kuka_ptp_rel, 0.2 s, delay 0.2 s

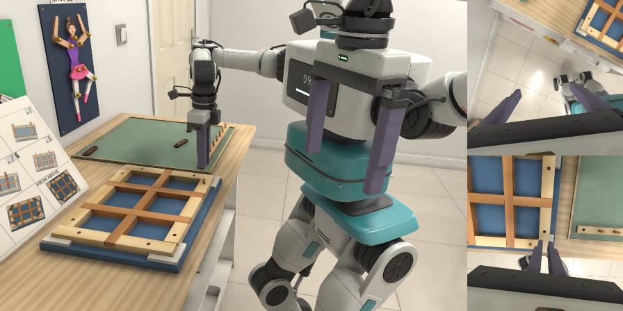R joints 89 56 -88 131 -90 91 113, 339 -202 84, 0 0 -100, -62 -78 0, 14. L joints 6 127 23 117 136 -94 35, 300 322 313, 0 0 -100, 0 -100 0, 128. Torso joints 315. Base. Camera 634 703 537, -36 -84 -41, -92 38 3

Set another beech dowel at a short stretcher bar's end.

R: PTP_REL {A1 -0.88, A2 11.44, A3 0.92, A4 2.34, A5 0.09, A6 -0.14, A7 -9.10}
R: GRIP(18.6)
